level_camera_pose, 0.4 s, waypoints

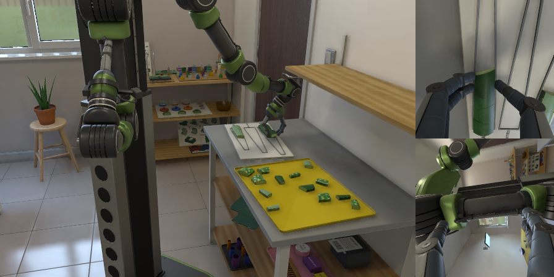R -248 207 917, -10 -14 98, -6 99 14, 126, tips 0 -75 146, 12 74 147, -12 74 147. L 329 676 1671, 0 100 0, -100 0 -6, 32, tips 0 25 145, 12 -24 146, -12 -24 146. Base. Camera 1530, 0 39 92, 100 0 0
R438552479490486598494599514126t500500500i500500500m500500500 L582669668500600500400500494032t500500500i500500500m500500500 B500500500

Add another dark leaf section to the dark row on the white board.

L582674668500600500400500494017t500497499i500502499m500502499
